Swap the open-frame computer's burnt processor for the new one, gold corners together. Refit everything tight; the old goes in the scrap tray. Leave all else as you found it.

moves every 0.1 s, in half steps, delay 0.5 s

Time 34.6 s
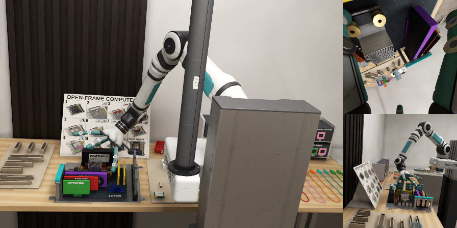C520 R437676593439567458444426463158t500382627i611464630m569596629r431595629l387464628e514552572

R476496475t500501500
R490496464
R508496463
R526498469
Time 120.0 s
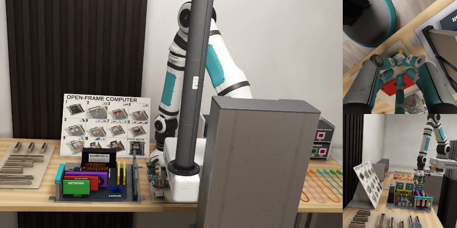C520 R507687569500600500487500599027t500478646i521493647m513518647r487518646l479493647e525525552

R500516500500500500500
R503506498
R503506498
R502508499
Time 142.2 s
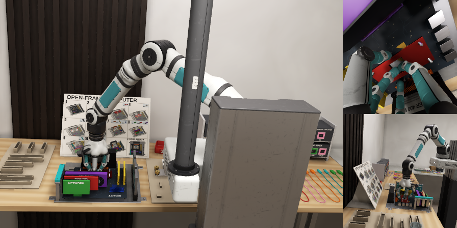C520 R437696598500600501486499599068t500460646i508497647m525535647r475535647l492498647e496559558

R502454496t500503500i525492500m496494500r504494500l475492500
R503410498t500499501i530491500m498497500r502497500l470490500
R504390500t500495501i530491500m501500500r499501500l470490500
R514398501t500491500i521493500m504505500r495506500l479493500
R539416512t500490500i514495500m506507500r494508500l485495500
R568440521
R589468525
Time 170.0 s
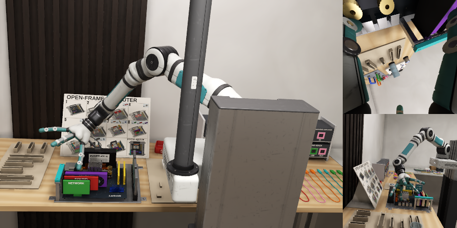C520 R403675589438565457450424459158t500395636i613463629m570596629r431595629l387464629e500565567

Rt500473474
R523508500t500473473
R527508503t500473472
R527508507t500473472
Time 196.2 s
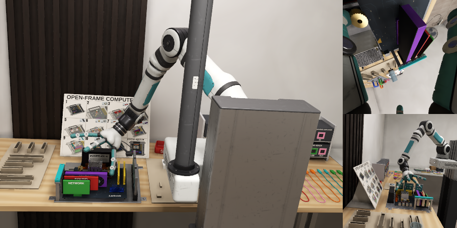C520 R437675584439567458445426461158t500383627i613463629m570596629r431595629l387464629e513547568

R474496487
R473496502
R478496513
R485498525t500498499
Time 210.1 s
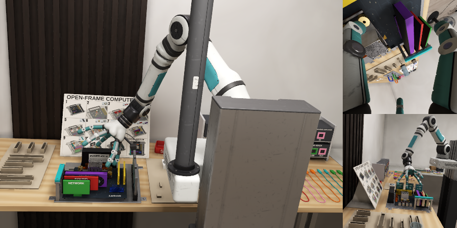C520 R441665589438576480427435478158t500402642i594469641m559581641r442580641l406470641e520532558

R548496530500526472500t500504500i491503500m494492500r506492500l509503500
R550498533498528473500t500505500i490503500m494492500r506492500l510503500
R560498539496532470500t500507500i490503500m494491500r506491500l510503500
R573498550494536466500t500509500i489503500m493491500r507491500l511504500
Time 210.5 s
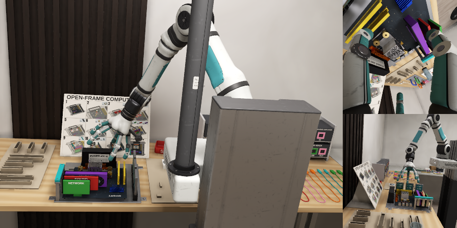C520 R452664595455589497411455497155t500413647i581474646m550569647r450569647l419473646e524526553

R583498555493540469500t500510500i489503500m493491500r507491500l511504500
R587498558491542473500t500509500i489504500m493491500r507491500l511504500
R589498557491542480500t500509500i489504500m493491500r507490500l511504500
R590500559495542487500t500509500i489504500m493490500r507490500l511504500
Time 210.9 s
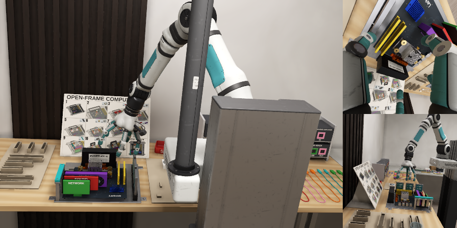C520 R462664603474597503405474516135t500420647i570477647m543559647r457559647l430477647e525526553

R588500555499542494500t500509500i495501500m497496500r503496500l505501500
R584498553499542498500t500510500i495501500m497496500r503496500l505501500
R579498548500542500500t500509500i497501500m498497500l503501500
R574502547500542500500t500510500i497501500l503501500
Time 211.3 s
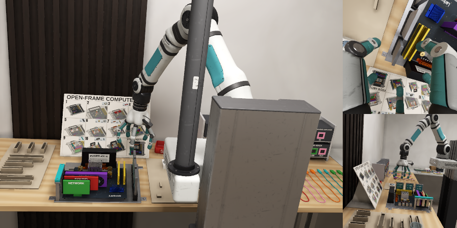C520 R481664615496600501411496545109t500431647i557481647m535549647r465548647l443482646e528528559

R564510541502540499500t500512498i482506496m489485496r511484496l518506496
R554522533502540499500t500501500i499501500m500499500r501499500l501500500
R539532523500542500500t500501500
R525538515500542500500t500498501
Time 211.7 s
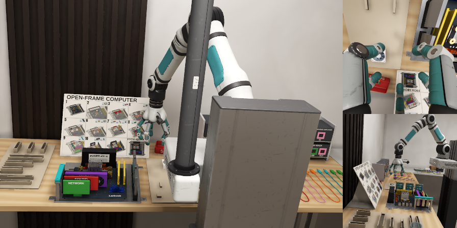C520 R500664627500600499429500571091t500443647i549484647m530542647r470542647l451484647e536529565

R517538509502540499500
R511536503502540499500
R505532501500530500500r499501500
R502528499500514500500
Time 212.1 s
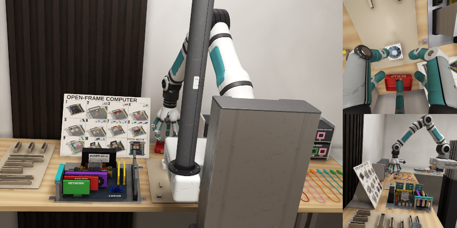C520 R512667635500600499455500589073t500452646i541487646m525535646r475534646l459487645e540532571

R503520498
hold
hold
hold
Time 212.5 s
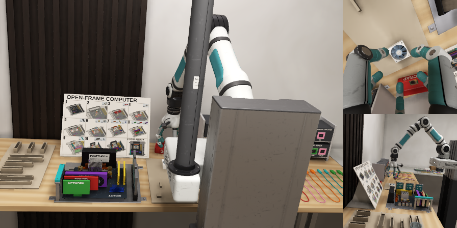C520 R515676637500600500483500599081t500451647i546485647m529539647r472539647l454485647e540537575

R501526497
R501552497
R501564497
R502556499
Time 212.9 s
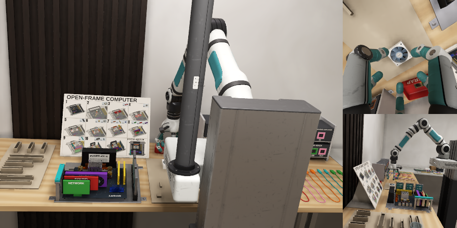C520 R516680637500600500487500599082t500451647i546485647m529539647r471540647l454485647e539538577

R503542498
R503526498
R502520499
R502518499
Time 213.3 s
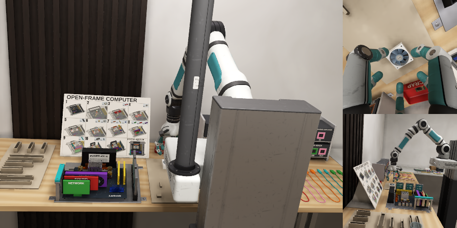C520 R515687637500600499487501599082t500451647i546485647m529539647r471540647l454485647e537544581

R501512497
hold
hold
hold
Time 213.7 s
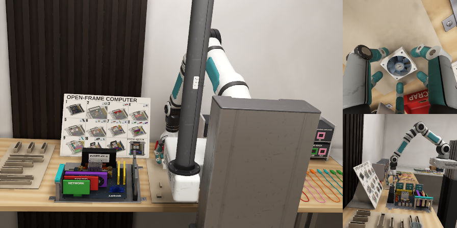C520 R516696637500600499487501599082t500451647i546485647m529539647r471540647l454485647e536549584

Rt500504500i497501500m498497500r502497500l503501500
Rt500506500i495501500m497496500r503496500l505502500
Rt500506500m497496500r503496500
Rt500506500i495501500m497496500r503496500l505502500
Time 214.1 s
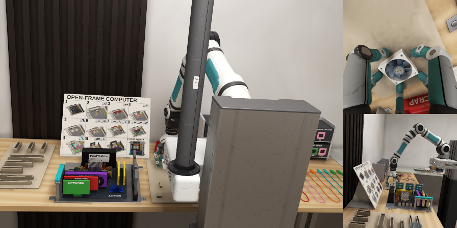C520 R515698637500600500486500599082t500451647i546485647m529539647r471540647l454485647e536551584

Rt500506500i495502500m497496500r503496500l505502500
Rt500506500i495502500m497496500r503496500l505502500
Rt500502499i495502500m497496500r503496500l505502500
Rt500501499i495501500m500500499r500499500l505501500
Ri495501500l500499500
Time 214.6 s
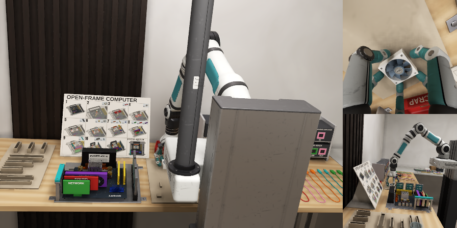C520 R515698637500600500486500599073t500456647i543486647m527536647r474537647l457486647e536551584

Rt500508497i492502497m494492497r505492497l508502497
Rt500520493i478507490m484478491r516478490l523508490
Rt500530487i465511480m477468481r524468480l537512480
Rt500532485i462512478m477466479r524466478l539513477
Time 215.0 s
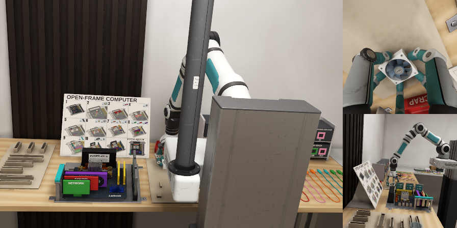C520 R515698637500600500486500599065t500460647i537488647m524533647r476533647l463488647e536551584

Ri463512478m481467480r520467479
Ri462512478m487468482r513467481l538511478
Rt500531485i462512477m494467484r505467484
Rm495467484r503466484l538511477
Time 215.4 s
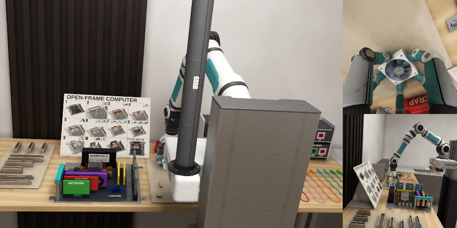C520 R515698637500600500486500599059t500462646i535489646m520531646r480531646l465489646e536551584

R502492499m496466484r502465484
R502482499496502500500m497466484r502465484
R502470499495502499500i462513477m498465484r501465484l539512477
R503460501m499465484r500465484
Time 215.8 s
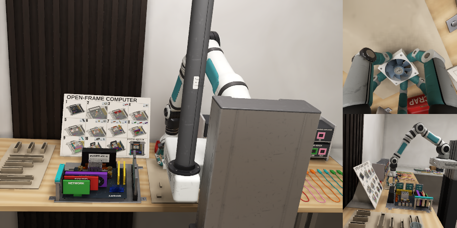C520 R515698637500600500486500599053t500462646i534489646m512530644r489531644l465489646e536551584

R502464499i462514476m500465484r499464484l539513476
R502480499m501465484r498464484
Rm502464485r497464485
Rm503464485r496463485l539514476
Ri462515476m504464485r495463485
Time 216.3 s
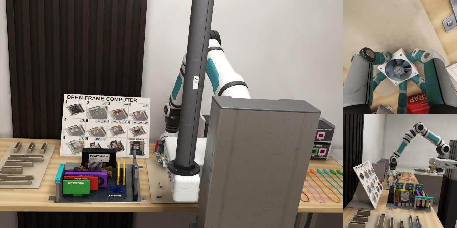C520 R515695637501600497487503599053t500461646i534489646m513530644r488530644l465489646e536549584

R503474498t500532484m505463484r494462484
R503432498
R498404497
R490398492
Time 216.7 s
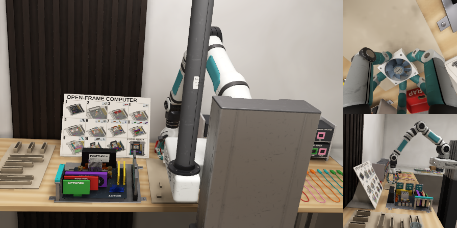C520 R515691637501600497487503599053t500461646i534488646m514530644r487530644l465489646e537546582

R472414484
R445440470
R425468458
R414486453i461515475m506463484r494463484l539514475
